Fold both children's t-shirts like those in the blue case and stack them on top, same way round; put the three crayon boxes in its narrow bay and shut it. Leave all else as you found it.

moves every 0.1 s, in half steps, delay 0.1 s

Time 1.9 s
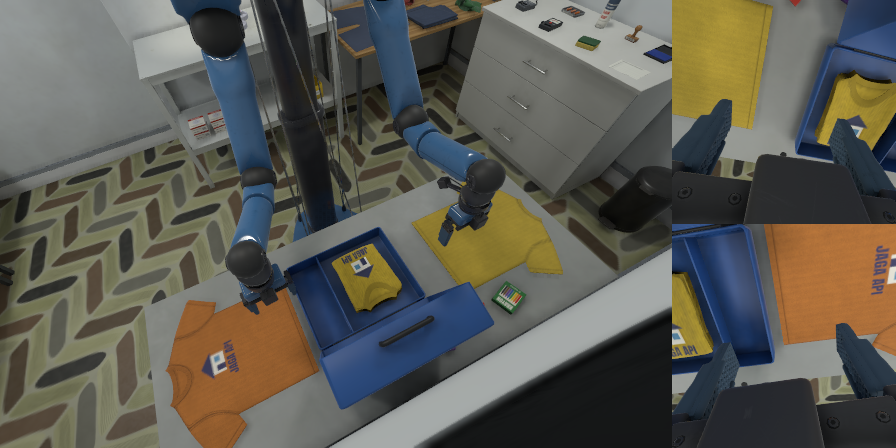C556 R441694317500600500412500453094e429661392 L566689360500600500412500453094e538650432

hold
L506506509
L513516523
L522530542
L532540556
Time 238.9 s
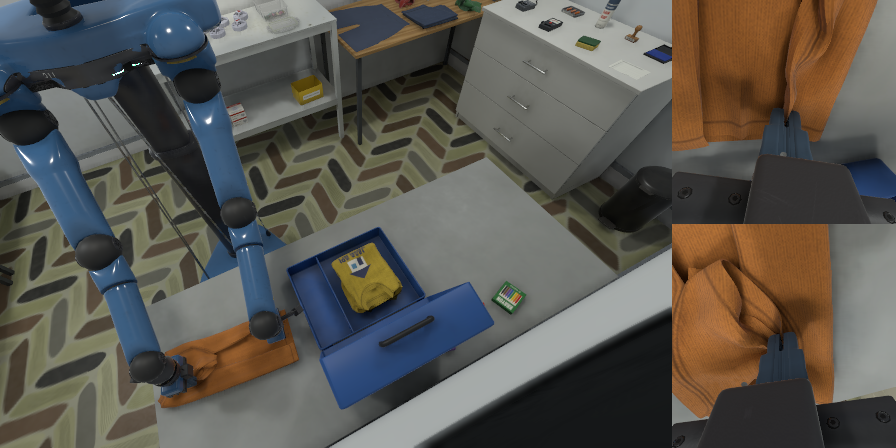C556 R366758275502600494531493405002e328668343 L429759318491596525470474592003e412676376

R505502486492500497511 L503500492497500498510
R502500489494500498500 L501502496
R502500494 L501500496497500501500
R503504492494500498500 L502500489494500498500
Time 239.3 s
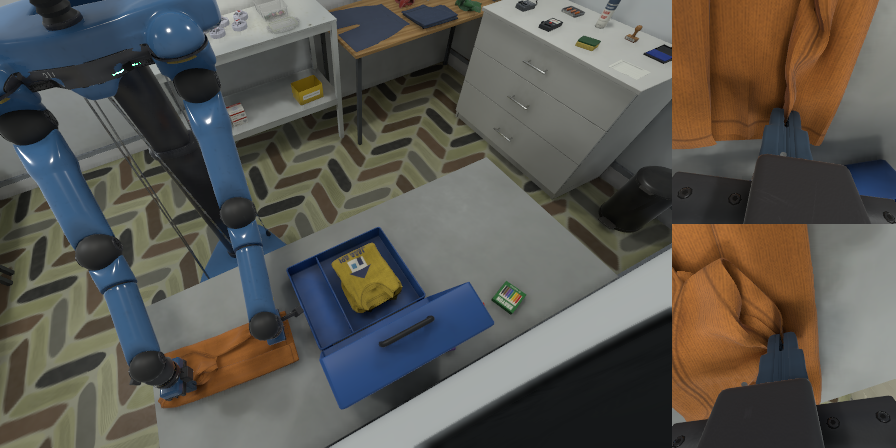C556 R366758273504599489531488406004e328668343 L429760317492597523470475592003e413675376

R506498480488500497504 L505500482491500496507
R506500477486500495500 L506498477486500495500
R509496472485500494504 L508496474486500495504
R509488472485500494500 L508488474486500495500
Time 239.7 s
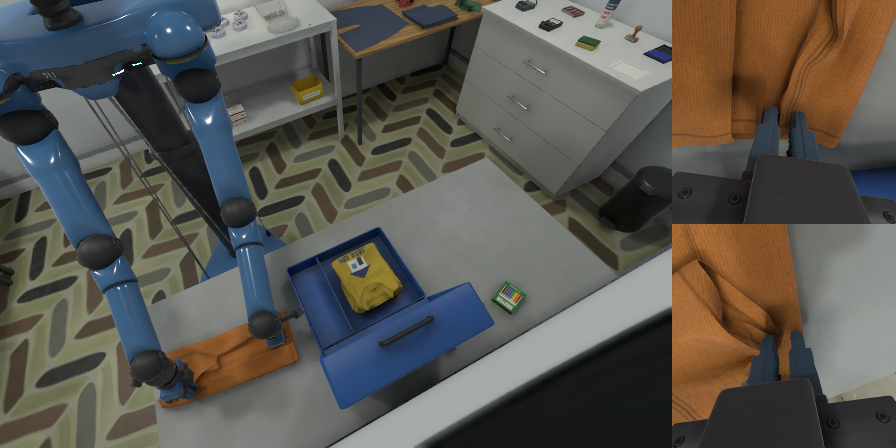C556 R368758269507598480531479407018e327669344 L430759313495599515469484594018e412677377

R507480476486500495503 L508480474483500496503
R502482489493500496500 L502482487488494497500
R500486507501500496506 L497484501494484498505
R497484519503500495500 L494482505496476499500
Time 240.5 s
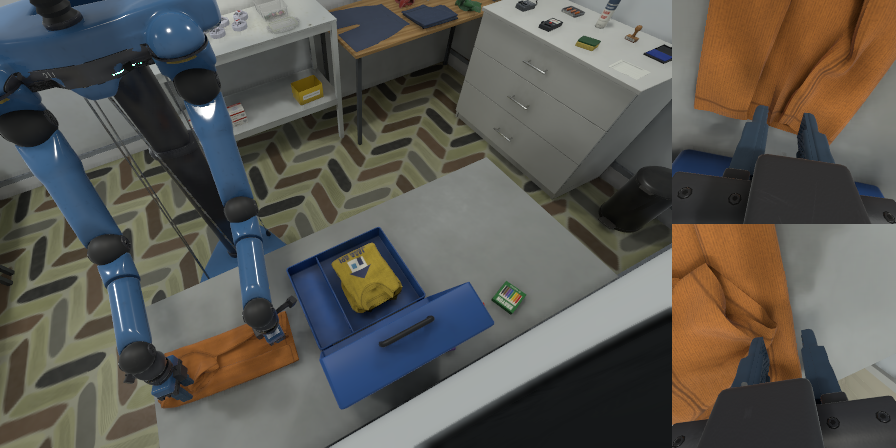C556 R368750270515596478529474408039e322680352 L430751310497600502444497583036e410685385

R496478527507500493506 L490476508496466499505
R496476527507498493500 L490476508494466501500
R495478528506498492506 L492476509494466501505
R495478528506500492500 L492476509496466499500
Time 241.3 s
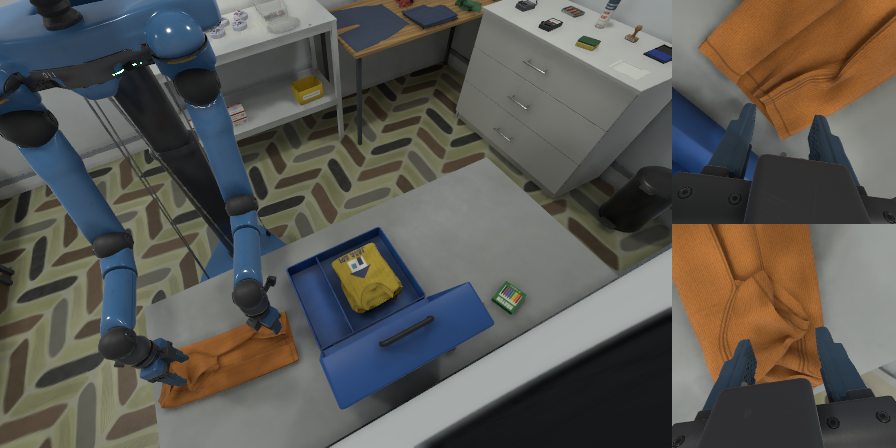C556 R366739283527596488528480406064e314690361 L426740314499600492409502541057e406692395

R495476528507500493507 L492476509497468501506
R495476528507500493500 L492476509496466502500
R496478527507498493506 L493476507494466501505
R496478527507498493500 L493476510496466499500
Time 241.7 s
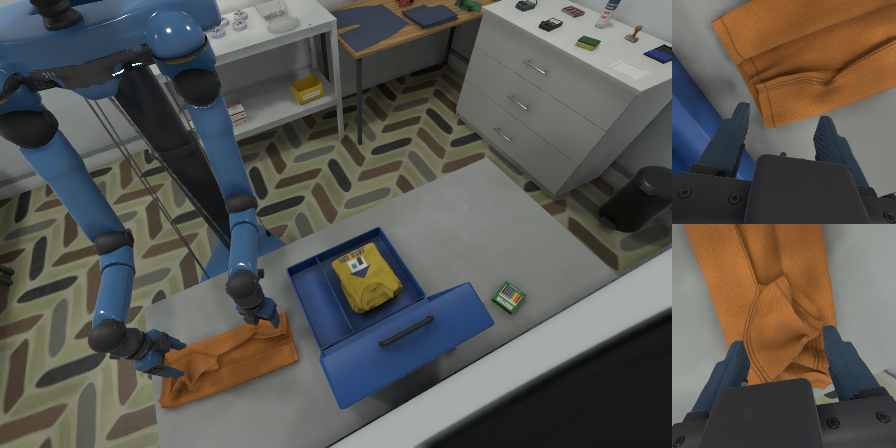C556 R365735289531595493528484405077e312691364 L424735315500599489402502519067e405694397

R495476525504500493503 L493476510496468499500
R495480521504500493500 L494480505496474499500
R499486516 L495486504498482499500
L498494503500490500500
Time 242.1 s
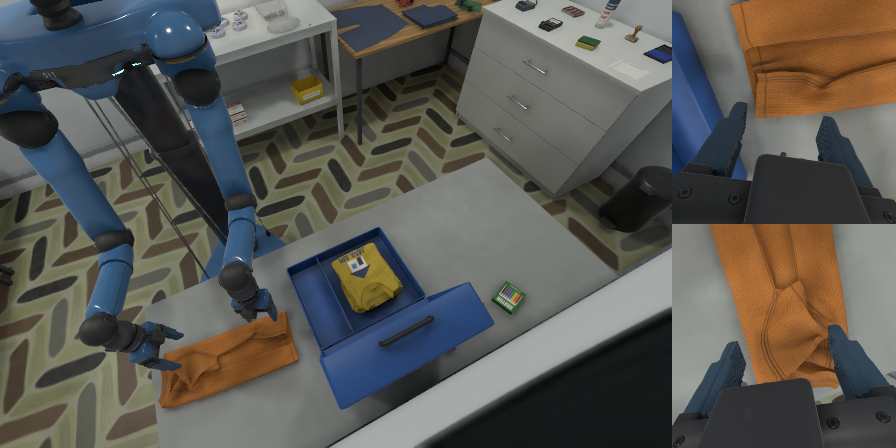C556 R364730294536593496527486405080e310693366 L423730317504599486400503497068e403695399

R501500503503498499500 L499498502500496500503
L500500500500500500500
R500500500500500500500
hold
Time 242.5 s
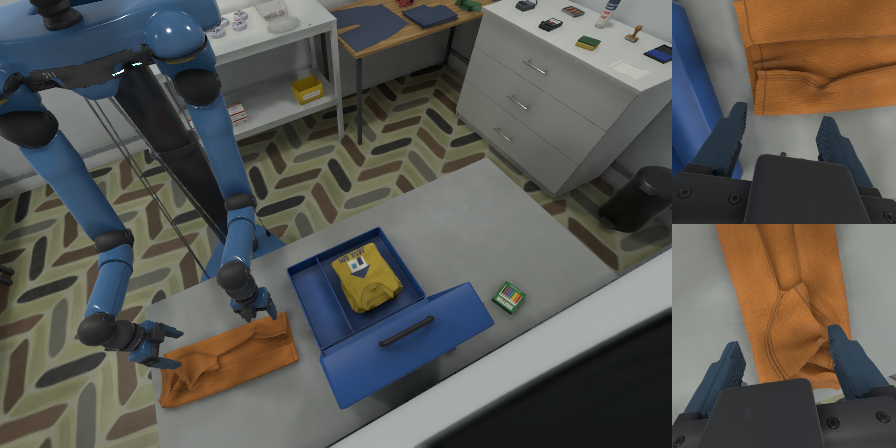C556 R364730294536593498528487405080e310693366 L423730317504599487400503494068e403695400

hold
hold
hold
B501498502
B507494507
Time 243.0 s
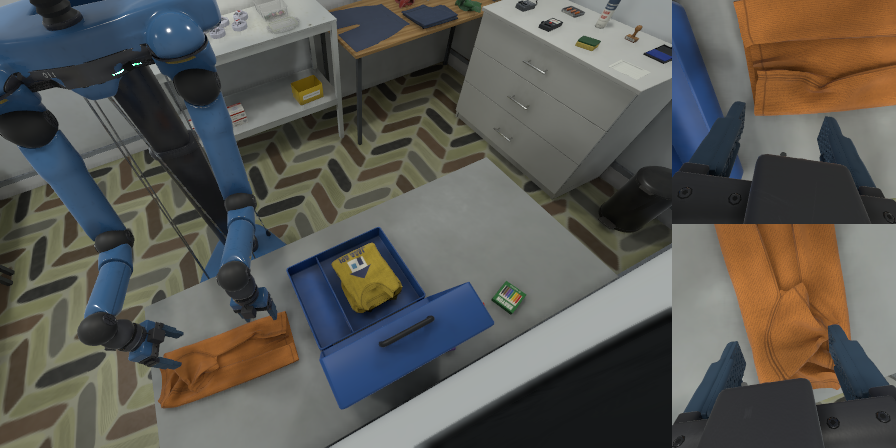C556 R364730294536593497528487405080e310694366 L423730317504599487400503494071e403695400

B516488514
B523484520
R498504492 B525482521
B523483519
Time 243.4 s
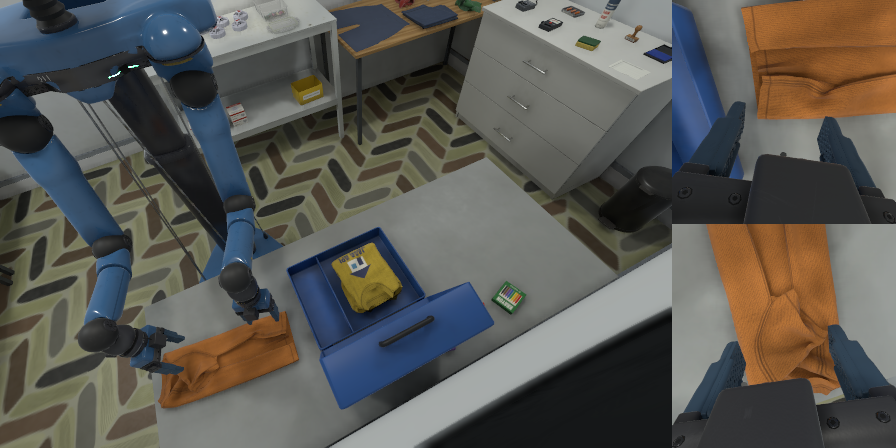C556 R367729289536593498532486406080e311694359 L425729315505599486401503490071e402695395

B517487515
B508494509
hold
hold
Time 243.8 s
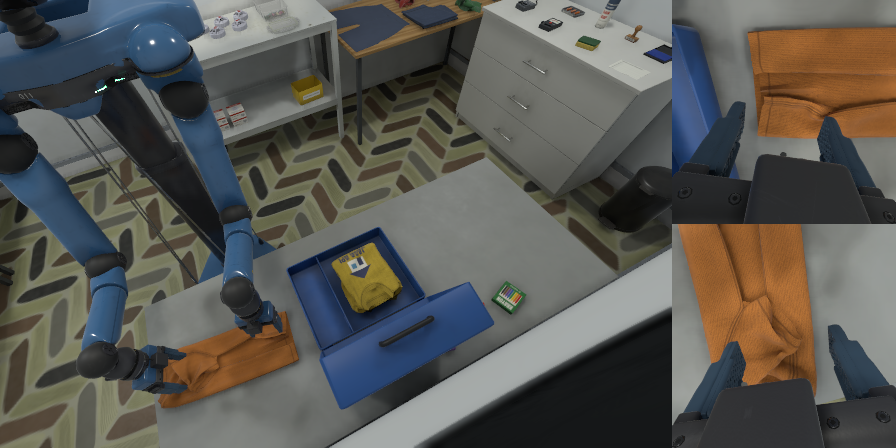C556 R371731279537593501536487408080e312693348 L428730307505599488401504486071e401695389

hold
L501500498
hold
hold
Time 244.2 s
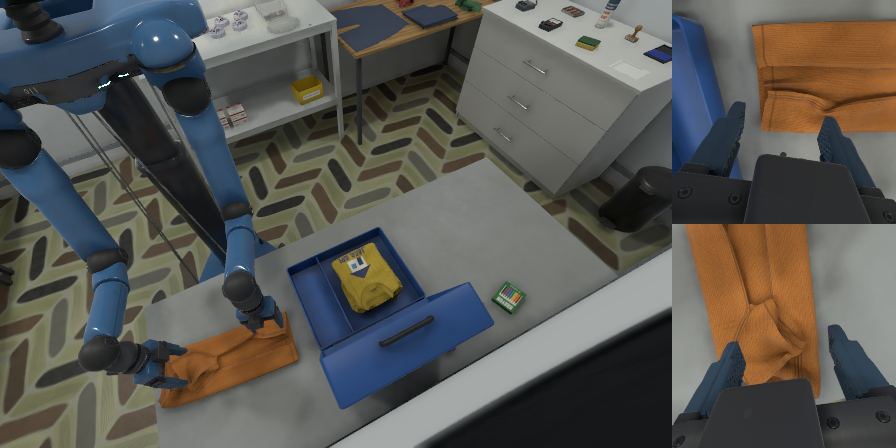C556 R372729282536593500536486408080e312693349 L428730310505599487401503486071e402695390

hold
hold
hold
hold
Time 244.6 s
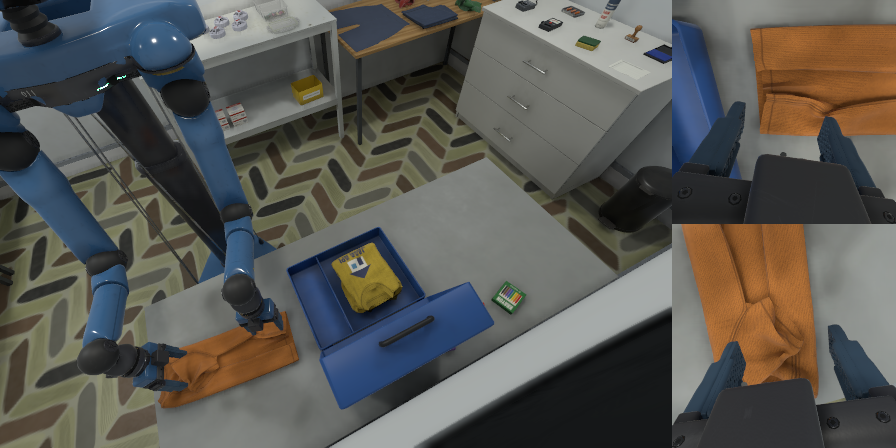C556 R372730281536593501536487408080e312693349 L428730309505599487401503486071e402695389

R500506500 L500506500
R498520499e500518500 L498518499e500518500
R500534500e500536500 L500534500e500536500
R500546500e500544500 L500546500e500544500
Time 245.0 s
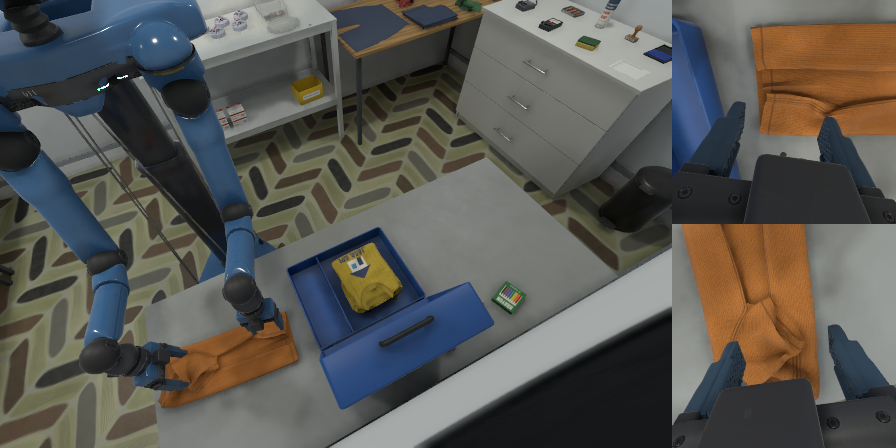C556 R372732281537593500536486408080e312695349 L428732309505599487401503486071e402696390

R500550500e499542502 L500550500e499542502
R500544500e499540502 L500544500e499540502
R500536500e500540500 L500538500e500540500
R500530500e501540498 L500530500e501540498
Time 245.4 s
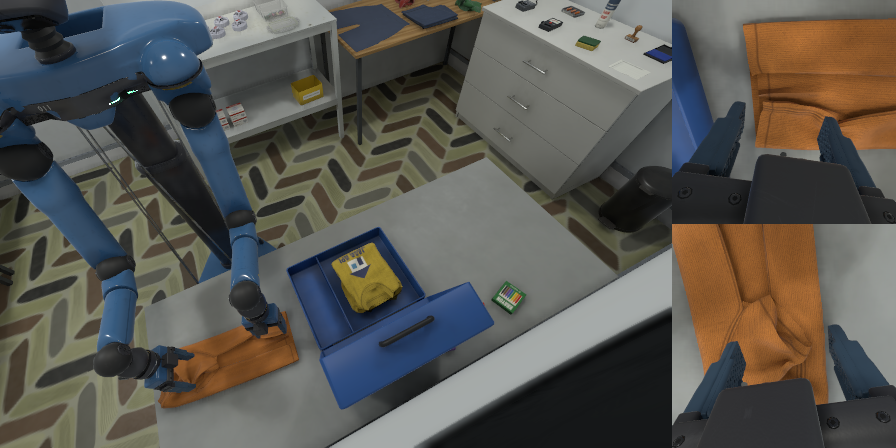C556 R372743281536593501536487408080e312706349 L428743309505599487401503486071e402708390

R500520500e501532498 L500518500e502532497
L500506500
hold
hold
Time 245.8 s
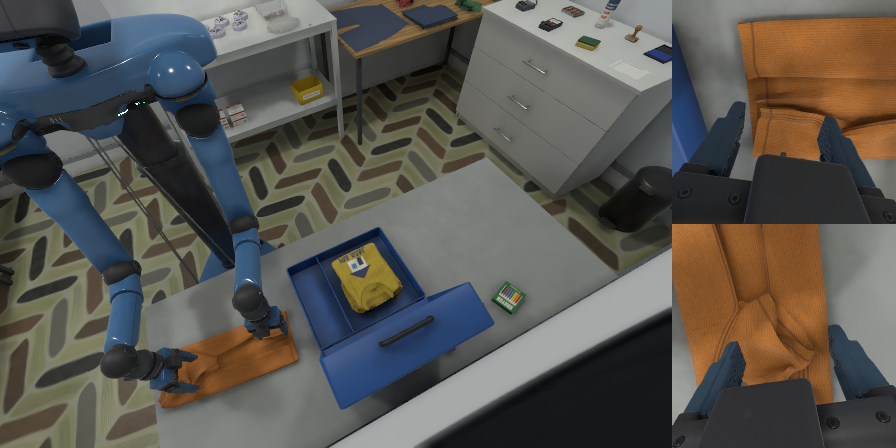C556 R372747281536593501536487408080e312711348 L428747309505599487401503486071e402712389

R499500502
hold
R501504503 L498504499502498501500
R500510507504500501500 L494514498503494502500
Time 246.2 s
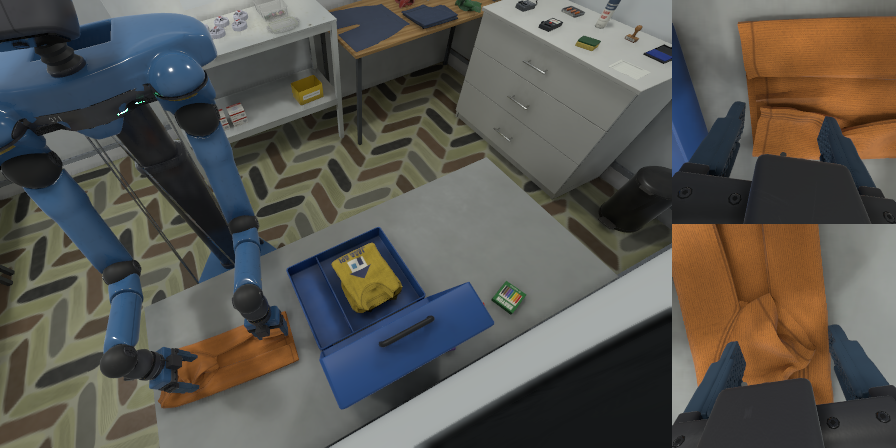C556 R372747281536593501536487408080e312710349 L428747309505599487401503486071e402712389

R498518513509502501500 L489524495506490502500
R497526515509502501500 L484534492509486504500
R498530518512502501500 L482540490510482507500
R497532519512502501500 L481542492510482507500
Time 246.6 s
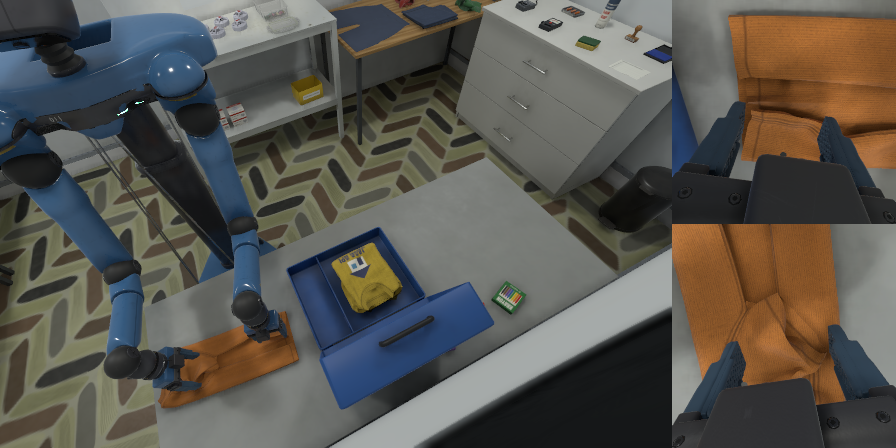C556 R371751284536593505535491407080e311711349 L426752308504600492402502479071e401711387

R498528518512502501500 L483538493509486504500
R497520515509502501500 L486528493508488503500
R499510509504500501500 L491516496503492502500
hold
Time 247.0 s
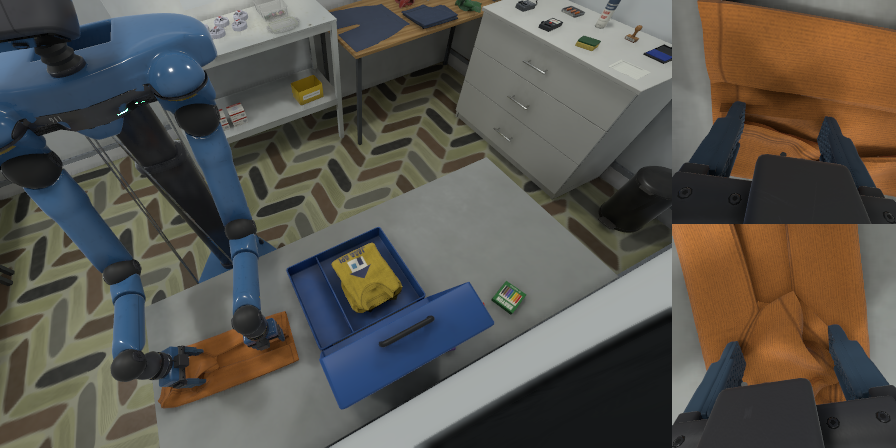C556 R371756287535593512534499406080e311711349 L422760306501600500405501467071e401709383

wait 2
R500500500
hold
L501500498
hold
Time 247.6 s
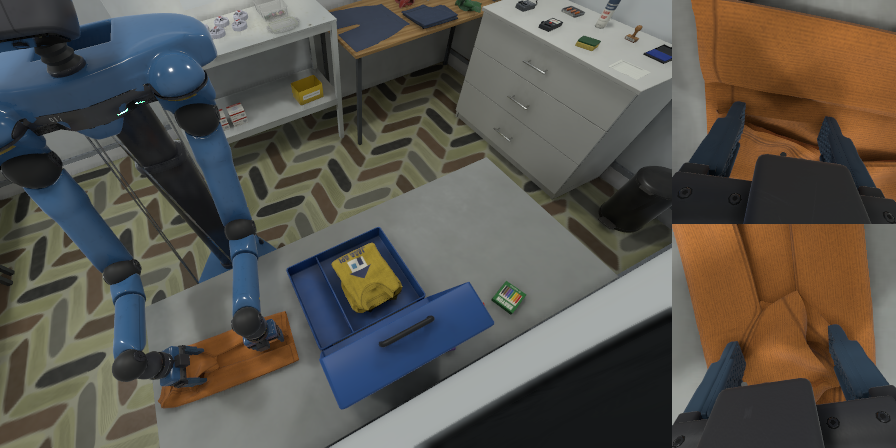C556 R371757288535593513534500406080e311711350 L422761306500600500406500466071e401709383

hold
R501500498
hold
hold
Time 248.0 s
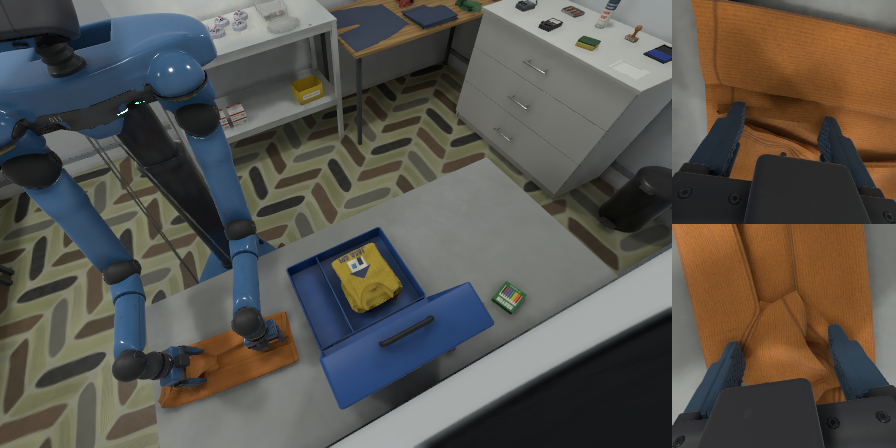C556 R371757287535593513534500406080e311711349 L422761306500600500406500466071e401709383

L499504502
R500500500 L499506502502500501500
R500502500
L501502498
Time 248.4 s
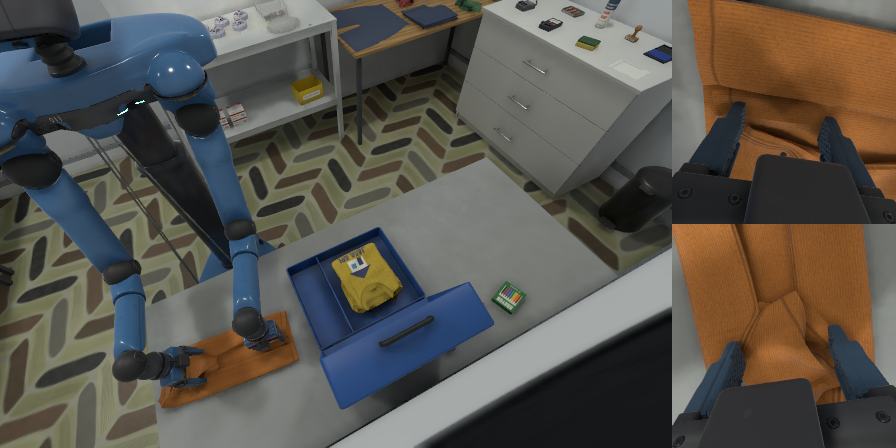C556 R371757287535593513534500406080e311711349 L422762306500600501406500466071e401708383

R502502501 L500504500
hold
L499502502
R500502500 L500504500
